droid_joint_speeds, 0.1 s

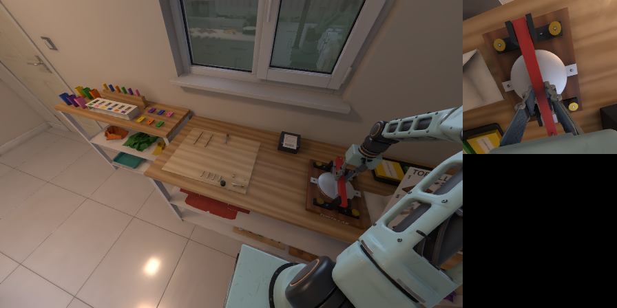R joints 37 46 23 91 -23 48 -3, 543 -198 111, 1 -1 -100, 3 100 -1, 23. Torso joints 395. Base. Camera -6 161 729, 62 22 -75, 33 -94 0

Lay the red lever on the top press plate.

[-0.02, 0.03, -0.02, -0.03, -0.01, 0.02, 0.00, 0.76, -0.001, 0.000, 0.000, 0.00]
